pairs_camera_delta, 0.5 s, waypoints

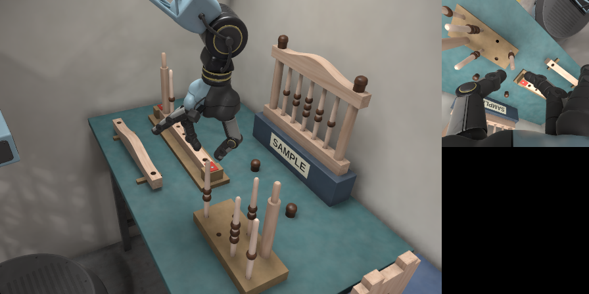R -30 0 844, -11 78 61, -88 -37 30, 36, tips 0 -31 176, 30 124 157, 0 29 178, -30 125 157. Base. Camera 758, 4 -81 -59

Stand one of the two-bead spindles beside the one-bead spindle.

position x=+1 y=+4 z=-1 rotation rx=-0.3 ry=+0.1 rz=-0.2 grip=+1 thumb thumb_x=+0 thumb_y=+0 thumb_z=+0 index index_x=+0 index_y=+0 index_z=+0 middle middle_x=+0 middle_y=+0 middle_z=+0 ring ring_x=+0 ring_y=+0 ring_z=+0 | base forward=+0 left=+0 turn_left=+0.0
